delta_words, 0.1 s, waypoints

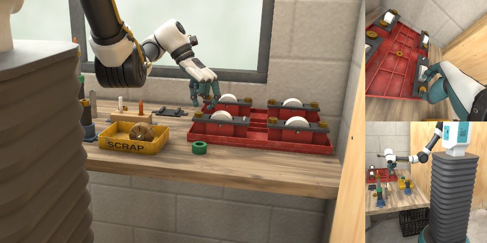R 66 302 1010, 0 100 0, 86 0 -51, 33, tips 14 23 124, 24 71 126, 6 70 125, -10 41 61, -22 40 56. Base. Camera 406, 0 34 94, 100 -1 0

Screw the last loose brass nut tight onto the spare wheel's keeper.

R right 30 up 6 away 13 ccw 24 open 1t500500500i500500500m500500500r500499505l500500501 B500500500
